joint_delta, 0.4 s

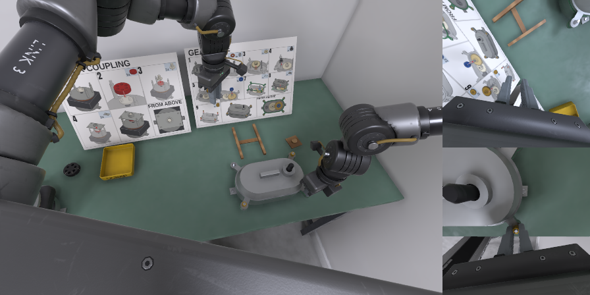R joints 90 30 -120 123 -64 -16 -36, 394 -215 75, 0 1 -100, 57 -82 0, 12. L joints 103 5 -126 68 -61 25 -137, 627 132 183, 0 0 -100, -93 37 0, 20. Torso joints 845. Base. Head 11 57. Camera 119 13 677, 53 10 -84, 19 -98 0

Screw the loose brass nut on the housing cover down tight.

R488506522499480498999488 L499499499498500501499500 B500500500
